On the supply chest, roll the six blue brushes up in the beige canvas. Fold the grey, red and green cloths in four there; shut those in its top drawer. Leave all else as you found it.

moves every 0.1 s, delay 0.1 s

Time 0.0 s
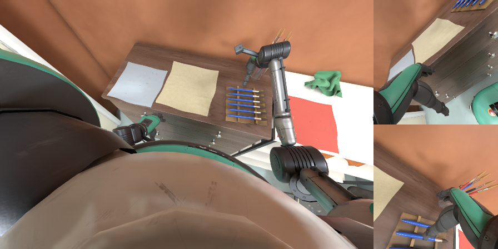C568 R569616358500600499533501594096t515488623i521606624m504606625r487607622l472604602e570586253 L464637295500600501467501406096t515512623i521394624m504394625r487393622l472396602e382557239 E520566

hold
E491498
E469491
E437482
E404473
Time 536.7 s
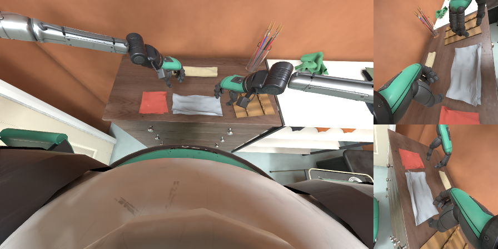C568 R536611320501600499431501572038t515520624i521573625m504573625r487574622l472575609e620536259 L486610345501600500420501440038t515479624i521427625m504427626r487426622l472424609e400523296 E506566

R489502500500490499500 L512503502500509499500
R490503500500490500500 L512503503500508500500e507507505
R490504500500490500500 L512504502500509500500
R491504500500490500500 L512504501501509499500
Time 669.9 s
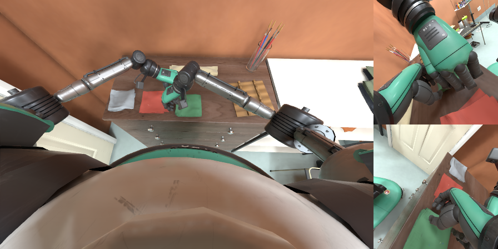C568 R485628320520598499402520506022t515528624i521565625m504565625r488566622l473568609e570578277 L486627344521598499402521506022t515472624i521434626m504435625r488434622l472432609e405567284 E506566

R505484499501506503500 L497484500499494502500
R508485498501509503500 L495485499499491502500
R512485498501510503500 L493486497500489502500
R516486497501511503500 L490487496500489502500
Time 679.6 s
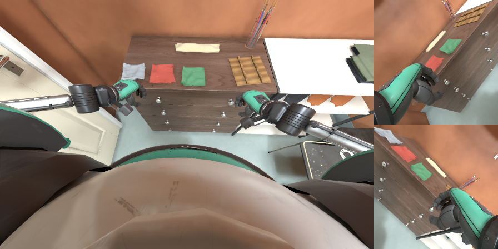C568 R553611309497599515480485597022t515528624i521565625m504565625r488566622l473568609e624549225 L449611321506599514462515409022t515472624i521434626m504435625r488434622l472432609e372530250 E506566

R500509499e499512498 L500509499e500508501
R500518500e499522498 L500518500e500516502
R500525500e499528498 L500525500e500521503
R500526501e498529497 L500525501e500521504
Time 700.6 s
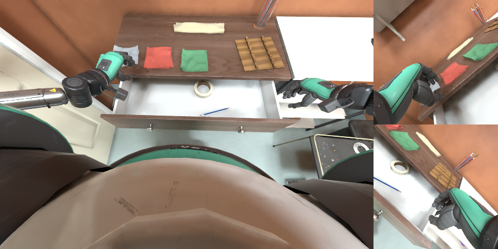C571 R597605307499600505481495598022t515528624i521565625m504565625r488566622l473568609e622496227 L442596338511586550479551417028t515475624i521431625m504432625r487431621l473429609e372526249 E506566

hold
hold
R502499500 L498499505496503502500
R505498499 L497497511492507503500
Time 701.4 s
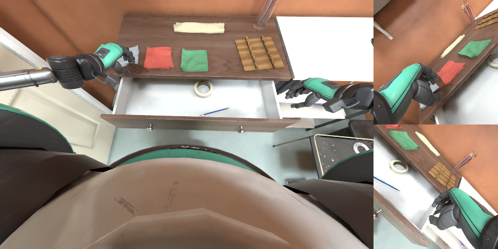C571 R599604307499600505481495598022t515528624i521565625m504565625r488566622l473568609e621495227 L441595342511593536467538413028t515475624i521431625m504432625r487431621l473429609e372524249 E506566

R505498500 L498497508491508503500
R504498499 L498498507491508503500
R503499499 L498498505493509502500
R503499500 L498498503495510502500
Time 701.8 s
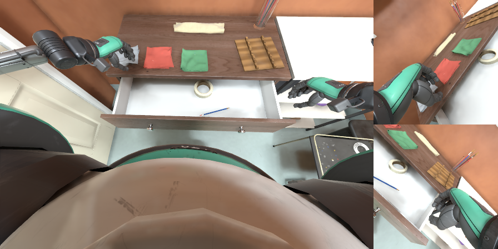C571 R601603307499600505481495598022t515528624i521565625m504565625r488566622l473568609e621494226 L440593345511597522456525414028t515475624i521431625m504432625r487431621l473429609e372529250 E506566

R504499500 L498498502497511502500
R503498499 L498498502499512502500
R503498499 L498499502499512501500
R503499499 L497499502499512501500
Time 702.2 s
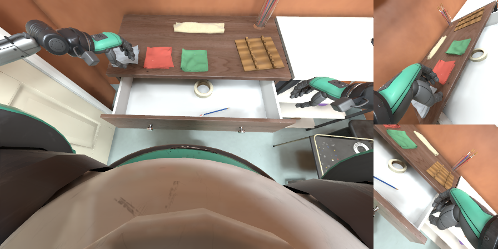C571 R602603307499600505481495598022t515528624i521565625m504565625r488566622l473568609e621493226 L439593346511598517441520422028t515475624i521431625m504432625r487431621l473429609e373533251 E506566

R503499500 L497499503499512501500
R503499500 L497499502499512502500
R503499500 L498499502500513502500
R503499500 L498499502500512501500
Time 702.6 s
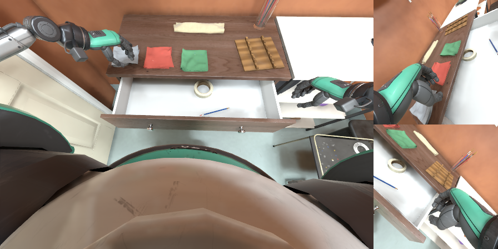C571 R604603307499600505481495598022t515528624i521565625m504565625r488566622l473568609e620493226 L438592347512598513426517435028t515475624i521431625m504432625r487431621l473429609e375540253 E506566

R502499500 L498498502499512501500
R502499499 L498499501499511501500
L498499501499510501500
R501499500 L498499502499510501500
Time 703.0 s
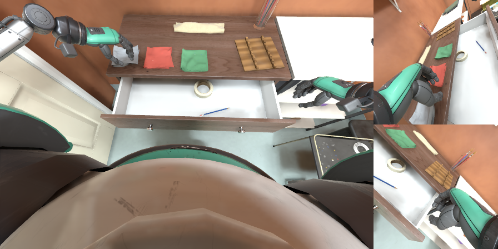C571 R604602306499600505481495598022t515528624i521565625m504565625r488566622l473568609e620493226 L437592348512599510417516447028t515475624i521431625m504432625r487431621l473429609e376545255 E506566

R501499500 L498500501499509501500
R501499500 L498500501500508502500
R501499500 L498499501500508501500
L499499501499507501500
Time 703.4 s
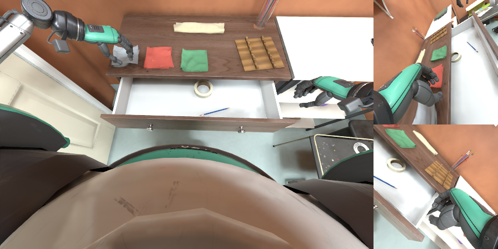C571 R605602307499600505481495598022t515528624i521565625m504565625r488566622l473568609e620492226 L436592348511599508410514458028t515475624i521431625m504432625r487431621l473429609e379549258 E506566

L499500500499506501500
L499500500500506501500
R501500499 L499500500500506501500
L499499500500505500500
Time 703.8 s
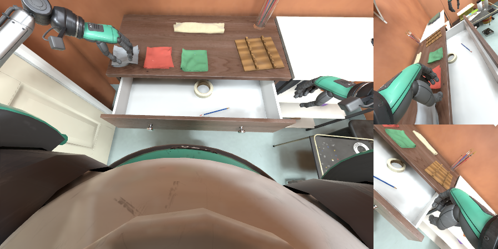C571 R605602307499600505481495598022t515528624i521565625m504565625r488566622l473568609e620492226 L435592348511599506406512467028t515475624i521431625m504432625r487431621l473429609e380551261 E506566

L499499500500504500500
L499500501500503501500
L500500501499502501500
hold
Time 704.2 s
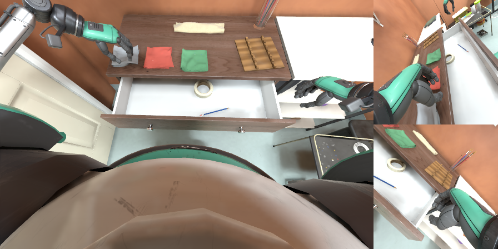C571 R605602306499600505481495598022t515528624i521565625m504565625r488566622l473568609e620492225 L435592348510599505405511472028t515475624i521431625m504432625r487431621l473429609e382552263 E506566

hold
hold
B501504500
B506514500
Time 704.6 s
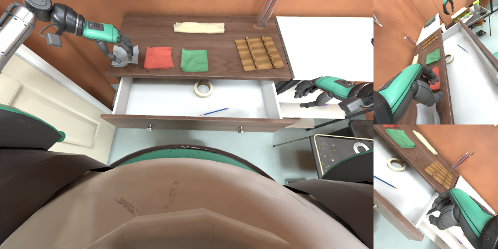C571 R605602306499600505481495598022t515528624i521565625m504565625r488566622l473568609e620492225 L435592348510599504404511473028t515475624i521431625m504432625r487431621l473429609e382553264 E506566

B513528500
L495503502500500499500 B519540500
B522548500
B522550500
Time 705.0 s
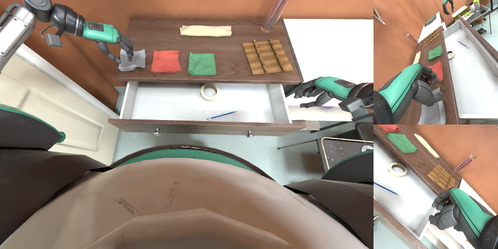C571 R605602306499600505481495598022t515528624i521565625m504565625r488566622l473568609e622492224 L435592348510599505404511473028t515475624i521431625m504432625r487431621l473429609e384553262 E506566

R499499500 B520545500
B516535500
B510522500
B504509500
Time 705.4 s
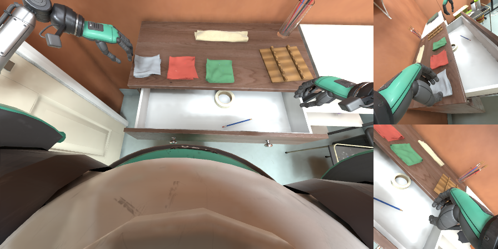C571 R606601306500600504481496598022t515528624i521565625m504565625r488566622l473568609e623492224 L435592348511599505404512473028t515475624i521431625m504432625r487431621l473429609e385552262 E506566

L504497498
hold
hold
hold
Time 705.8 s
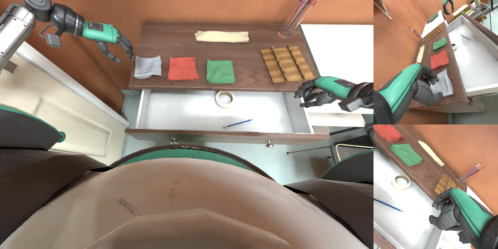C571 R605602307499600505481495598022t515528624i521565625m504565625r488566622l473568609e619492226 L435592348510599505404511473028t515475624i521431625m504432625r487431621l473429609e381553264 E506566

L498502502
L499504505500502501500
L500507509499503502500
L500510513499504502500
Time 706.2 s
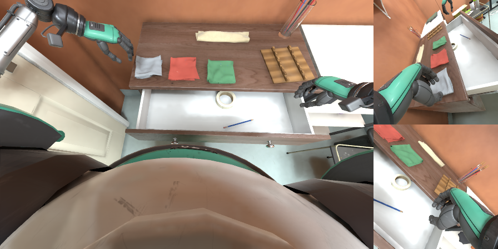C571 R605602306499600505481495598022t515528624i521565625m504565625r488566622l473568609e620492225 L435593350510599504404510475028t515475624i521431625m504432625r487431621l473429609e383553264 E506566

L499512516499505502500
L499514516499505503500
L499515515499505503500
L500515514499506503500
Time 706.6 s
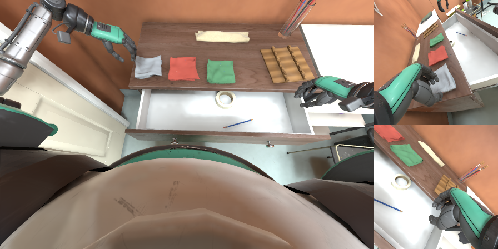C571 R605602306499600505481495598022t515528624i521565625m504565625r488566622l473568609e620492225 L434600357506600501402506482028t515475624i521431625m504432625r487431621l473429609e391558274 E506566

L502515513499506503500
L502515513500504503500
L502515512500503503500
L502512509500502502500
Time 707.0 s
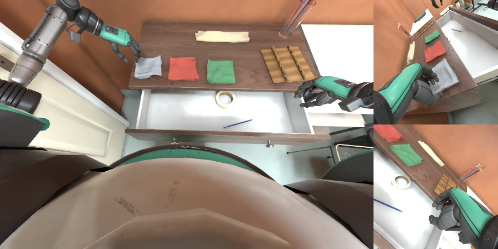C571 R605602306499600505481495598022t515528624i521565625m504565625r488566622l473568609e620492225 L435607362502600500401502489028t515475624i521431625m504432625r487431621l473429609e398559282 E506566

L502509507500501502500
L500505503
hold
L500499500501500500500
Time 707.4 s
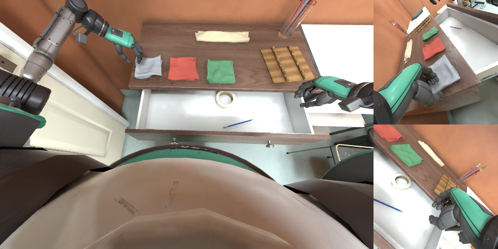C571 R605602306499600505481495598022t515528624i521565625m504565625r488566622l473568609e620492225 L435609364500600499400500490028t515475624i521431625m504432625r487431621l473429609e401560284 E506566

hold
L500501500
L500504500
L501508500
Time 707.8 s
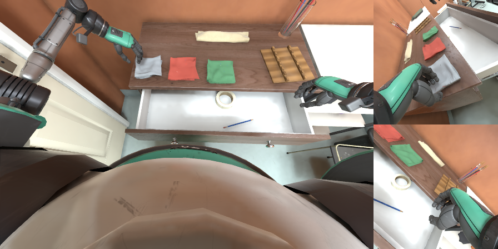C571 R605602306499600505481495598022t515528624i521565625m504565625r488566622l473568609e620492225 L435610364500600500400500490028t515475624i521431625m504432625r487431621l473429609e400560284 E506566

L501509499
L501510499
L501510499
L501509500
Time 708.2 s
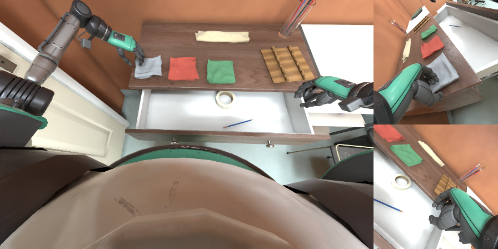C571 R605602306499600505481495598022t515528624i521565625m504565625r488566622l473568609e620492225 L436614364500600500400500490028t515475624i521431625m504432625r487431621l473429609e401561283 E506566

L501505500
hold
hold
hold
hold
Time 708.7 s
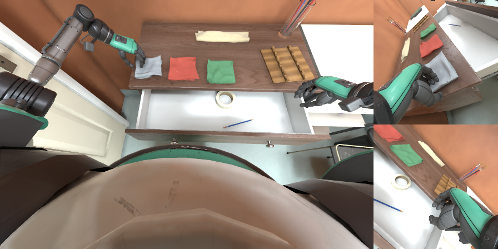C571 R605602306499600505481495598022t515528624i521565625m504565625r488566622l473568609e620492225 L436616364500600500400500490028t515475624i521431625m504432625r487431621l473429609e402562283 E506566

hold
L500500500
L500502500
hold
L500502500
L500503500
Lm500499501
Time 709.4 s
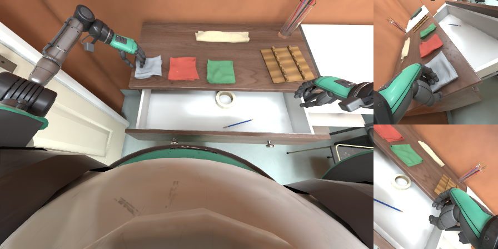C571 R605602306499600505481495598022t515528624i521565625m504565625r488566622l473568609e620492226 L436616364500600500400500490028t515475624i521432625m504432625r487431621l473429609e402562284 E506566

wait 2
Lt500496501i500503501m500504501r500505500l500505500
Lt500496500
Lt500495500i500504500m500505500r500505500l500505500
Lt500495500i500506500m500506500r500505500l500505500
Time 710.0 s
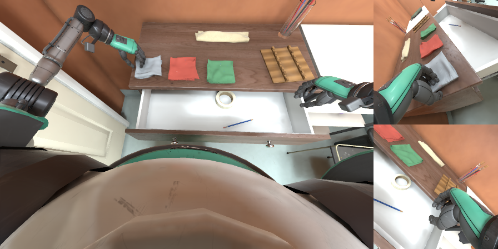C571 R605602307499600505481495598022t515528624i521565625m504565625r488566622l473568609e620492226 L436616364501600500400501491023t515472625i521434626m504435626r487434621l472433609e402562284 E506566

Li500506500m500506500r500505500
Lt500496500i500505500m500505500r500505500l500505500
Lt500495500i500506500m500505500r500505500l500505500
Lt500495500i500506500m500505500r500505500l500505500
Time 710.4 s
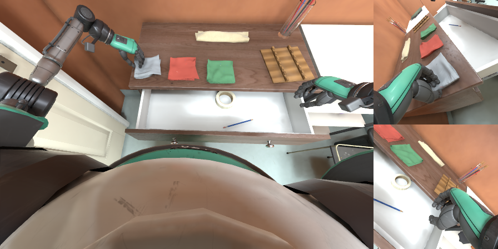C571 R605602306499600505481495598022t515528624i521565625m504565625r488566622l473568609e620492226 L436616365501600500400501491012t515468625i521440626m504441626r487440622l472438609e402562284 E506566

Lt500494500i500507500m500506500r500505500l500505500
L498503499t500492499i500503499m500506499r500505500l500505500
L498503499t500497499m500507499r500505500l500505500
Lm500506499r500505500l500505500
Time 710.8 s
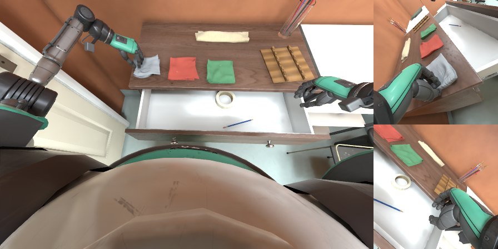C571 R605602307499600505481495598022t515528624i521565625m504565625r488566622l473568609e620492226 L436616364501600500400501491004t515465625i521444627m504446626r487447622l472445609e402562284 E506566

Lt500497499i500502499m500504499r500504500l500504500
Lt501491498i500504499m500501499r500503500
Lt501486496i500506498m500501498
L499503500500500500500t501486496
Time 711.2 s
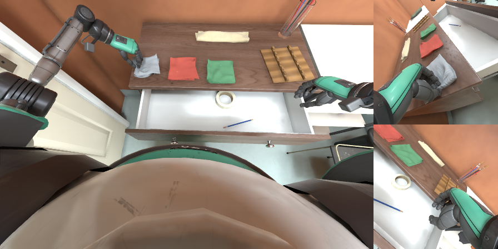C571 R605602306499600505481495598022t515528624i521565625m504565625r488566622l473568609e620492226 L436616364500600500400500491002t515464625i521446625m504450625r487452622l472450609e402562284 E506566

hold
hold
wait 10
L501499499
L502495499
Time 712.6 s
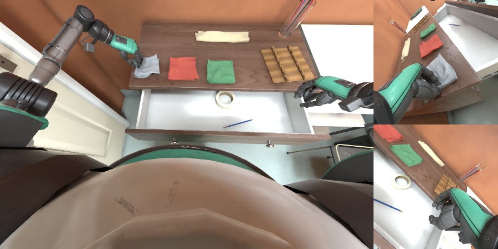C571 R605602306499600505481495598022t515528624i521565625m504565625r488566622l473568609e620492226 L436616364501600501400501491000t515462625i521446625m504449625r487453622l472450609e402562284 E506566

L503490500
L503487500
L503487499
L503487499
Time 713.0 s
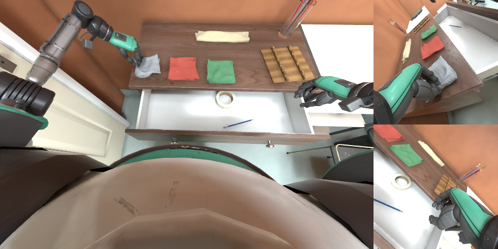C571 R605602306499600505481495598022t515528624i521565625m504565625r488566622l473568609e620492225 L437613364500600500400500491000t515461624i521446625m504448625r487453622l472450609e401561283 E506566

L503487499
L503487499499500501500
L503489499
L502492500
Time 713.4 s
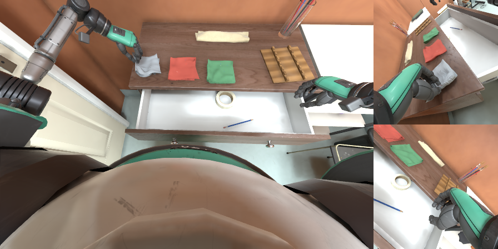C571 R605602306499600505481495598022t515528624i521565625m504565625r488566622l473568609e620492225 L438607364500600500400500490000t515461624i521446625m504448625r487453622l472450609e400560283 E506566

L501495500
hold
hold
hold
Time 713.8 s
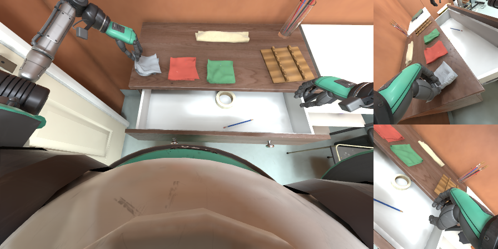C571 R605602306499600505481495598022t515528624i521565625m504565625r488566622l473568609e620492225 L439605364500600500400499490000t515461624i521446625m504448625r487453622l472450609e400560284 E506566

L502495500
L505490499
L506486499
L507484499
L508482498
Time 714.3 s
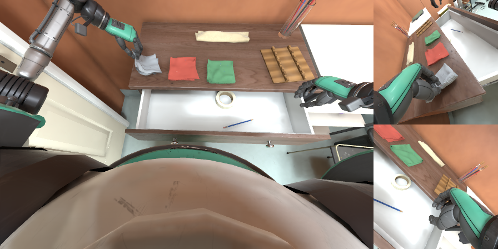C571 R605602306499600505481495598022t515528624i521565625m504565625r488566622l473568609e620492225 L441601363499600500400499490000t515461624i521446625m504448625r487453622l472450609e400559284 E506566

L509480497
L509479497501500499500
L509479497
L509480495500501500500
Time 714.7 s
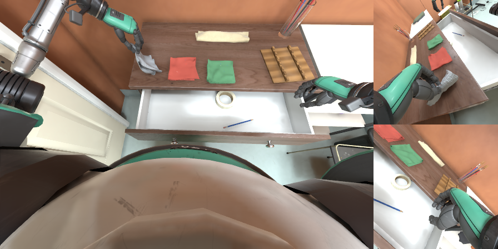C571 R605602306499600505481495598022t515528624i521565625m504565625r488566622l473568609e620492225 L445593362500600500400500490000t515461624i521446625m504448625r487453622l472450609e399557284 E506566

L508480492
L508480487499502500500
L507481483
L506486481500502500500
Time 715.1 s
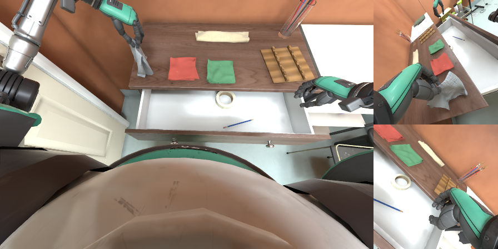C571 R605602306499600505481495598022t515528624i521565625m504565625r488566622l473568609e620492225 L448584359500600500400500492000t515461624i521446625m504448625r487453622l472450609e398556284 E506566

L505492479
L504497478500502500500e487497488
L503500478500502500500
L502500476499502500500
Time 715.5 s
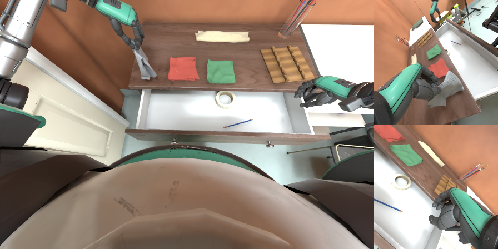C571 R605602306499600505481495598022t515528624i521565625m504565625r488566622l473568609e620492225 L451580350500600501400500495000t515461624i521446625m504448625r487453622l472450609e393555280 E506566

L502500474499503500500
L501500474500503501500
L501500473500502501500
L501501473499502500500
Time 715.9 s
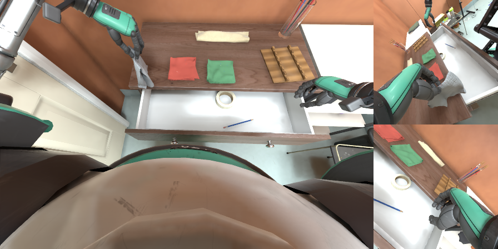C571 R605602306499600505481495598022t515528624i521565625m504565625r488566622l473568609e620492225 L452580339499600501400499499000t515461624i521446625m504448625r487453622l472450609e388554273 E506566

L501501474499502500500
L501501475499503501500
L501501478
L501502480500502500500
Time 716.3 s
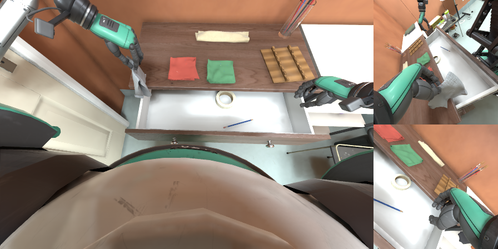C571 R605602306499600505481495598022t515528624i521565625m504565625r488566622l473568609e620492225 L452581327497600500400497502000t515461624i521446625m504448625r487453622l472450609e381550264 E506566

L501504482
L501508483500501501500
L501513485
L502516488
